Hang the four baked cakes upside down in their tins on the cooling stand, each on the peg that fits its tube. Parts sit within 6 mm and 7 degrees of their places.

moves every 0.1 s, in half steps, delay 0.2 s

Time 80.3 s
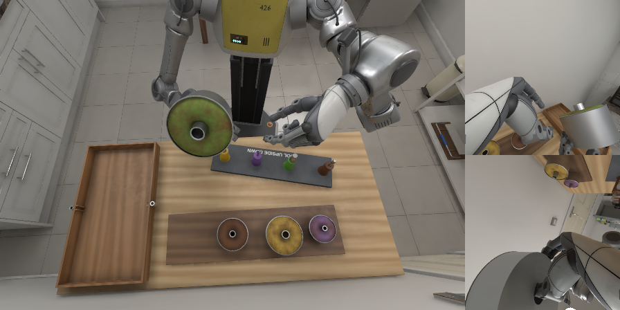C567 R490623320514418444579543456051t513517634i525586636m507584636r489579631e417698415 L522601307423563514527511596026t514479634i517420635m507453580r489456571e615646349

R572516508541472502500t502535491 L589572458502494501500
R573514509542474505500t502535491 L588574460500494500500
R574514511543476507500t502535491m499486496 L587578462501494498500
R575514514542476509500t502535491 L585580461501494498500
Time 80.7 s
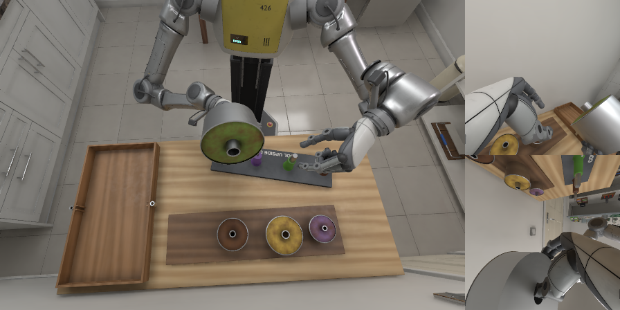C567 R507629320527439426585551489051t513518634i525586636m507584636r489579631e407683400 L543617297422562510523512597026t514479634i517420635m507453580r489456571e626658361

R572516517542478509500t502535491 L584580460501494498500
R571516519544480510500t502535491e515412427 L581582461502494496500
R570516520546482511500t502535491e528414429 L578584462504494497500
R571516523548484512500t502535491i498477495 L577586464504494497500
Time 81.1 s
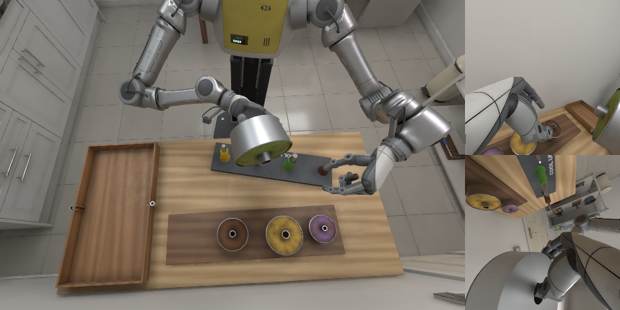C567 R524635322543466416581555520051t513518634i525586636m506584636r489579631e405665384 L562635288422562508519512598026t514479634i517420635m507453580r489456571e633666371

R568518524548488512500t502535491 L573588464503494495500
R567520526547490514500t502535491 L571590463503492493500
R566524529547490514500t501535491 L568594464503492493500
R565526531549492513500t501535491 L563596466503492493500
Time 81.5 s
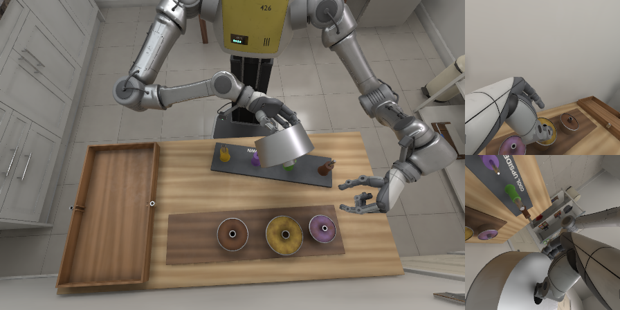C567 R540641327554500416573549547051t513518634i525586635m506584636r489578631e413648370 L579654280423563506515509598026t514479634i517420635m507453580r489456571e635670377

R560530531550496511500t501535491 L553596468503494493500
R558532532550498511500t501535491 L546598469503494493500
R552536530550500511500t501535491 L535594474503492493500
R542538527548502510500t501535491 L521584479503492493500
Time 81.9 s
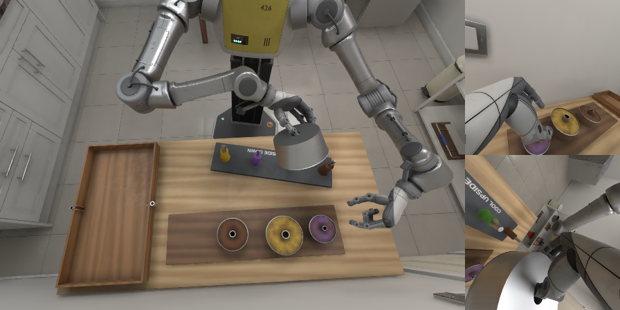C567 R554649333556536425567534566051t513517634i525586635m506583636r489578631e425635360 L593675272425566505511505599026t514479634i517420635m507453580r489456571e635672379

R533540525542504509500t501535491 L504572487503494493500
R522540519537504507500t501535491 L490556493503494493500
R514536513527504504500t501535491i498477496 L484538497503494495500
R506528510517504502500t501535491 L484522501502496496500
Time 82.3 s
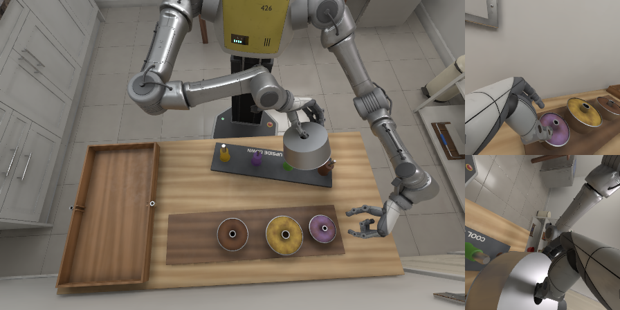C567 R564660339551564443566514574051t513517634i525586635m506583636r489578631e437630355 L599694267427569504507501600026t514479634i517420635m507453580r489456571e631674377

R501520507508502502500t501535491 L488510503
R500514504504500502500t501535491
R498506504t501535491 L496498503
R498502504t500535491
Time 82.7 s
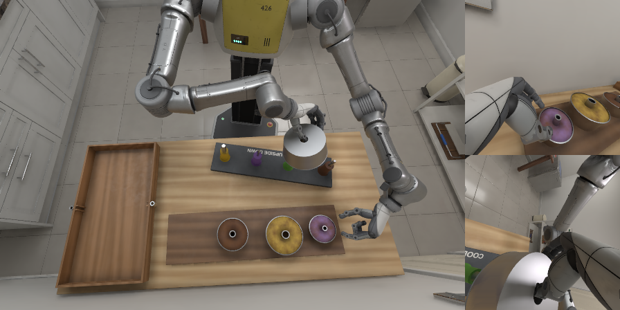C567 R566667341548574452567504574051t513517634i525586635m506583636r489578631e440633355 L597701266429571503504499600026t514479634i517420635m507453580r489456571e629677378

Rt500535491
Rt500535491m501486496
Rt500535491
Rt500535491
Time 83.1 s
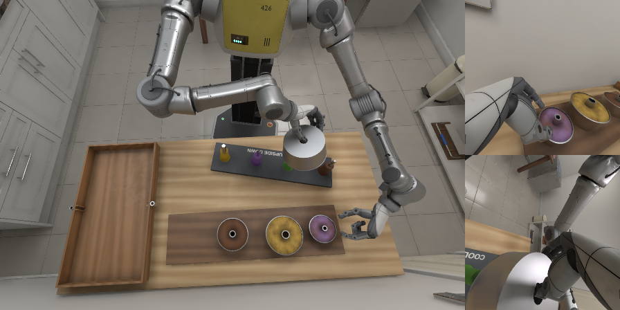C567 R566669341548574453567503574051t513517634i525586636m506583636r489578631e441633355 L596701266429571503504500600026t514479634i517420635m507453580r489456571e629677378

Rt500535491
Rt500535491
Rt500535491r501497500
Rt500535491
Rt500535491
R494494504t500535491 L494496504
Rt500535491r500496499
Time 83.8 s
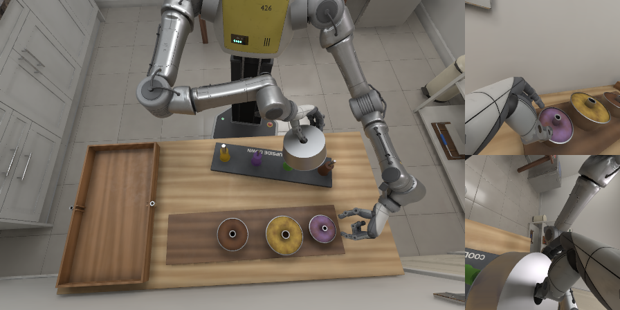C567 R566669341548574453567503574051t513517634i525586636m507583636r489578631e440633355 L596701266429571503504500600026t514479634i517420635m507453580r489456571e629677378

R494494504t500535491 L495496502501500498500
Rt500535491
Rt500535491 L498496504
Rt500535491
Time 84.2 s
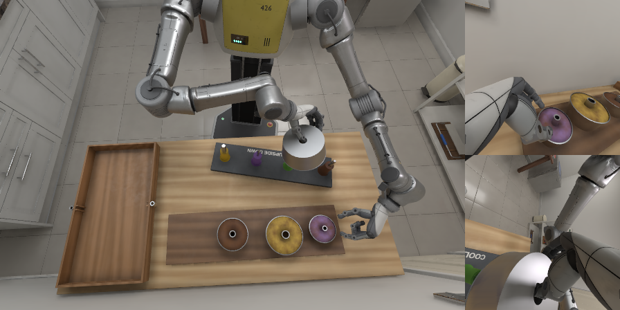C567 R566669341548574453567503574051t513517634i525586636m507583636r489578631e440633355 L596701266430571503504499600026t514479634i517420635m507453580r489456571e628677377

R498498504499500502500t500535491 L496498503t501496500i500504500
R498502504502500505500t500535491 L495498502t501495500
R499504502505500509500t500535491 L491500500i500505500
R502504501505500513500t500535491 L488502501t501496500i500504500
